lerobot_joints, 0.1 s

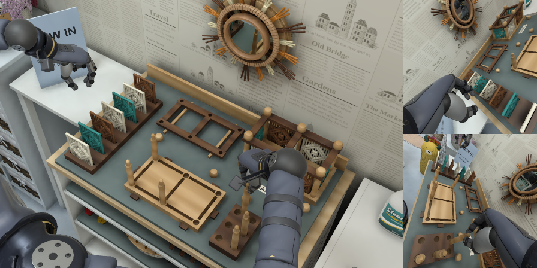R joints 77 61 -75 94 107 -64 -40, 545 -261 973, 0 0 -100, 41 91 0, 0, tips 14 35 124, 16 55 126, 7 44 68, -10 40 60, -21 40 54. L joints 89 75 -84 129 69 -66 43, 468 256 1017, 0 0 -100, -96 26 0, 20, tips 15 -30 124, 24 -64 125, 6 -65 125, -10 -40 66, -21 -39 60. Torso joints 686. Base. Camera -23 -618 1931, 48 43 -76, 68 -74 1
{"right_j1.pos": 76.9, "right_j2.pos": 61.4, "right_j3.pos": -75.4, "right_j4.pos": 93.6, "right_j5.pos": 106.6, "right_j6.pos": -63.6, "right_j7.pos": -39.6, "right_grip.pos": 0, "right_thumb_x.pos": 14.4, "right_thumb_y.pos": 35.1, "right_thumb_z.pos": 124.3, "right_index_x.pos": 16.1, "right_index_y.pos": 55.2, "right_index_z.pos": 125.6, "right_middle_x.pos": 6.7, "right_middle_y.pos": 44.0, "right_middle_z.pos": 67.7, "right_ring_x.pos": -9.6, "right_ring_y.pos": 39.8, "right_ring_z.pos": 59.7, "right_little_x.pos": -20.9, "right_little_y.pos": 39.6, "right_little_z.pos": 53.8, "left_j1.pos": 89.0, "left_j2.pos": 75.0, "left_j3.pos": -83.7, "left_j4.pos": 129.2, "left_j5.pos": 68.6, "left_j6.pos": -65.9, "left_j7.pos": 43.5, "left_grip.pos": 21, "left_thumb_x.pos": 15.1, "left_thumb_y.pos": -29.7, "left_thumb_z.pos": 124.4, "left_index_x.pos": 23.9, "left_index_y.pos": -64.4, "left_index_z.pos": 125.3, "left_middle_x.pos": 6.0, "left_middle_y.pos": -64.6, "left_middle_z.pos": 125.4, "left_ring_x.pos": -9.9, "left_ring_y.pos": -40.0, "left_ring_z.pos": 66.4, "left_little_x.pos": -21.2, "left_little_y.pos": -39.0, "left_little_z.pos": 59.8, "t1.pos": 686.4, "forward.pos": 0.0, "left.pos": 0.0, "turn_left.pos": 0.0}

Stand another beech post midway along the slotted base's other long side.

{"right_j1.pos": 78.1, "right_j2.pos": 57.2, "right_j3.pos": -76.8, "right_j4.pos": 97.2, "right_j5.pos": 102.2, "right_j6.pos": -61.1, "right_j7.pos": -31.1, "right_grip.pos": 0, "right_thumb_x.pos": 15.7, "right_thumb_y.pos": 44.0, "right_thumb_z.pos": 121.9, "right_index_x.pos": 17.3, "right_index_y.pos": 46.0, "right_index_z.pos": 122.5, "right_middle_x.pos": 6.7, "right_middle_y.pos": 44.0, "right_middle_z.pos": 65.1, "right_ring_x.pos": -9.7, "right_ring_y.pos": 39.9, "right_ring_z.pos": 58.3, "right_little_x.pos": -20.6, "right_little_y.pos": 39.8, "right_little_z.pos": 52.5, "left_j1.pos": 89.0, "left_j2.pos": 75.0, "left_j3.pos": -83.7, "left_j4.pos": 129.2, "left_j5.pos": 68.6, "left_j6.pos": -65.9, "left_j7.pos": 43.5, "left_grip.pos": 21, "left_thumb_x.pos": 15.2, "left_thumb_y.pos": -29.5, "left_thumb_z.pos": 124.4, "left_index_x.pos": 24.2, "left_index_y.pos": -64.0, "left_index_z.pos": 125.7, "left_middle_x.pos": 6.0, "left_middle_y.pos": -64.8, "left_middle_z.pos": 125.5, "left_ring_x.pos": -10.0, "left_ring_y.pos": -40.0, "left_ring_z.pos": 66.3, "left_little_x.pos": -20.6, "left_little_y.pos": -39.0, "left_little_z.pos": 59.8, "t1.pos": 686.6, "forward.pos": 0.0, "left.pos": 0.0, "turn_left.pos": 0.0}
